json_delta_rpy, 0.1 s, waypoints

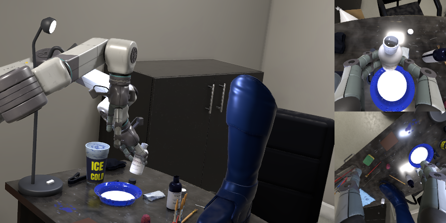R 637 -97 292, 0 0 -100, 0 100 0, 126, tips 0 -75 146, 12 74 147, -12 74 147. L 753 164 127, 48 31 -82, 54 -84 -1, 37, tips 0 27 145, 12 -27 146, -12 -27 147. Camera 490 -1505 730, 20 95 -24, 98 -18 11

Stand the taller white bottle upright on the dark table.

{"right": {"position": {"x": 0.0, "y": 0.3, "z": 0.0}}, "left": {"position": {"x": 42.4, "y": 43.5, "z": -14.3}, "rotation": {"roll": 6.2, "pitch": -10.5, "yaw": -0.6}, "grip": 0.18, "thumb": {"thumb_x": 0.0, "thumb_y": -11.0, "thumb_z": -3.0}, "index": {"index_x": 0.0, "index_y": 8.8, "index_z": -1.9}, "middle": {"middle_x": 0.0, "middle_y": 8.8, "middle_z": -2.0}}}
